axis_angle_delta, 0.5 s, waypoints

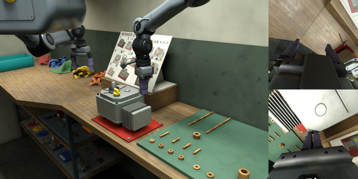R 441 -180 145, -1 0 -100, 75 66 -1, 9. L 590 229 193, 0 0 -100, 0 -100 0, 94. Base. Camera -512 -499 521, 88 34 -34, 34 -94 -4

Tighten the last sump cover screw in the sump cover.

right position: -0.9 -0.2 0.0; rotation: 0.00 0.00 -1.00 57.6; gripper: 1.9
left position: 0.0 0.0 0.0
base: 0.0 0.0 0.0
